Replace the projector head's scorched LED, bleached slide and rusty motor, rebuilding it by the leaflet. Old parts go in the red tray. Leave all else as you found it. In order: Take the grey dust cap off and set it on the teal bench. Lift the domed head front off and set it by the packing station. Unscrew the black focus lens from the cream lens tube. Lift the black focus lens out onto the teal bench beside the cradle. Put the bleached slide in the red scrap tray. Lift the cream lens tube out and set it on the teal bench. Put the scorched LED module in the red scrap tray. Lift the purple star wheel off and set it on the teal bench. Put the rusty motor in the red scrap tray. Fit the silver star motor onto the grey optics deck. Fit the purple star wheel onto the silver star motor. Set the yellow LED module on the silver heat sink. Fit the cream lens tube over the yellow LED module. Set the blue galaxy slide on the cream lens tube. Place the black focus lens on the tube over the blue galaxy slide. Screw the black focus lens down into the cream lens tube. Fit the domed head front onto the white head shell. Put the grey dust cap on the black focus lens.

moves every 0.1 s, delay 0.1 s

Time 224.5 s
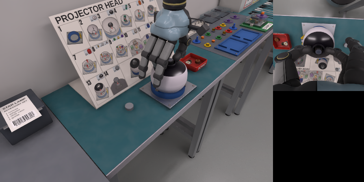C541 R523582377501600500427501431039t500468658i530594676m500531660r470594676e613467321

R500499500t500502500i500530481m500498500r500531481
R500493499t500506498i500526485m500492498r500526485
R499486499t500509497i500514492m500487496r500514492
R492478495t500509496i500493505m500486494r500495504e498490495
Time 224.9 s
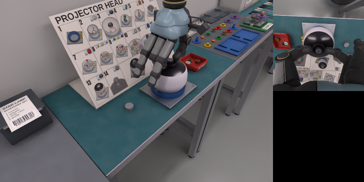C541 R523580377501600500427501431034t500470658i530618662m500527659r470618663e613466320

R483476490500501500500t500509497i500492506m500489496e494488496
R470485481t500498502i500510492m500506504r500510492e484489501
R461498475500502500500i500514489m500509505e476492506
R470504481e482497507
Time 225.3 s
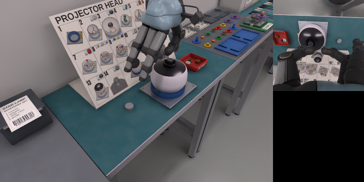C541 R512574370501600501426501432025t500474657i530619661m500523659r470620661e607461320

R488502493e493500503
hold
R500500500500500500500t500499500
R500499500
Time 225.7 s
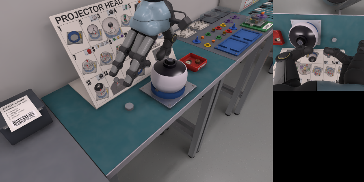C541 R509574368501600501426501433031t500472658i530624657m500526660r470625657e605461321

hold
R490506493499500501500
R470515482e481504512
R458526475500501501500e470509519
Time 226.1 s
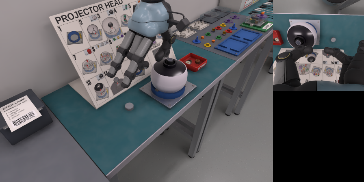C541 R504577365500600500426500433032t500471658i530624657m500526660r470625657e602462323

R459533474500502500500e466512521
R468539479e471516520
R476542485500501501500e476519519
R486537491500501501500e485518515
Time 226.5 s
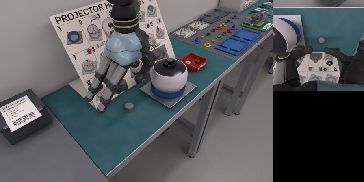C541 R490592356501600500424500435032t500471658i530624657m500527660r470625657e589468331

R494526496e492513510
R499513499e498506504
R500504500e501503501
hold
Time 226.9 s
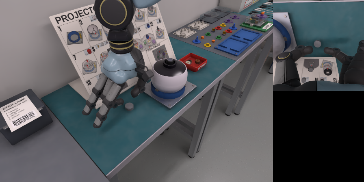C541 R489599355500600500424500435032t500471658i530624657m500527660r470625657e587472333

hold
R500504500
R501509500
R501513500
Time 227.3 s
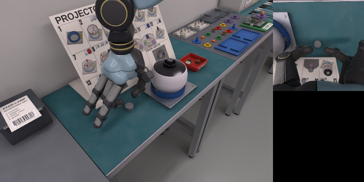C541 R489601355500600500424500435032t500471658i530624657m500527660r470625657e586473334

R502514500
R501513500500501500500
R500509500t500502500m500498500
R500504500t500505500m500495500
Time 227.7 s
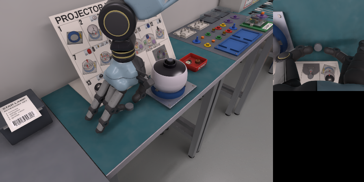C541 R489606355500600500423500436032t500471658i530624657m500526660r470625657e585475335

R500501500t500505500
R500500500500499500500t500504500m500495500
Rt500503500m500495500
Rt500503500m500495500
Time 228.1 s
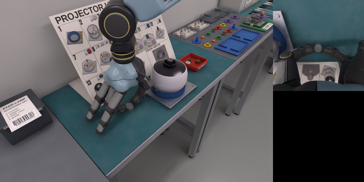C541 R489607355500600500424500435021t500476658i530624657m500521660r470625657e585475336

Rt500503500m500495500
Rt500501498i500499501m500496498r500499500
Rt500507495i500494505m500487492r500496503
Rt500512492i500493506m500479487r500493506
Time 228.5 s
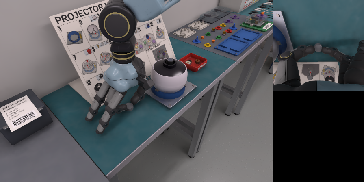C541 R489607355500600500424500435020t500476658i530623658m500519660r470623658e585475335

Rt500514492i500492506m500477486r500492506
R500499500t500516491i500492506m500476486r500492506
R500494500t500517491i500492506r500492506e503498499
R501486500i500492505m500476486r500492505e506494496
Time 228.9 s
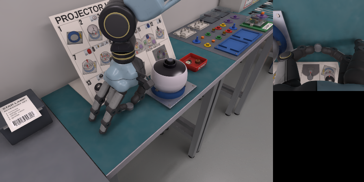C541 R489606355500600500424500435019t500476659i530614666m500518660r470614665e586475335

R504472502i500492505r500492505e510486490
R509460505500499500500i500492505r500492505e515479485
R517454511i500492505r500492505e522477481
R524455515500498500500i500492505r500492505e527479479
